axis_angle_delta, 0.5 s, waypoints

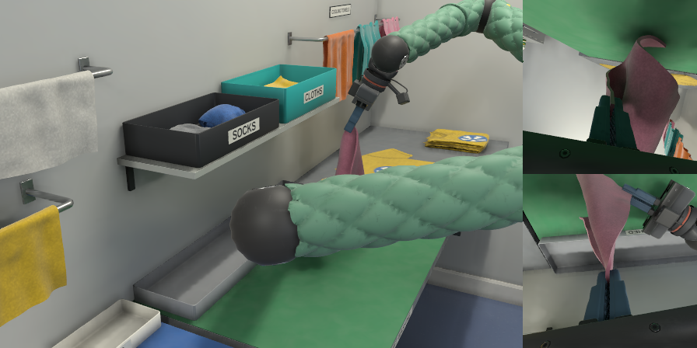R 659 -143 318, 42 7 -90, -17 99 -1, 3. L 634 -86 105, -39 -87 -31, 91 -41 0, 3. Base. Camera 206 1148 684, 46 -82 -34, -88 -48 -1

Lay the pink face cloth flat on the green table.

right position: -0.6 -0.2 -0.3; rotation: 0.41 0.40 -0.82 8.8; gripper: 0.3
left position: -0.8 1.7 1.1; rotation: -0.02 -0.01 1.00 13.3; gripper: 0.3
base: 0.0 0.0 0.0
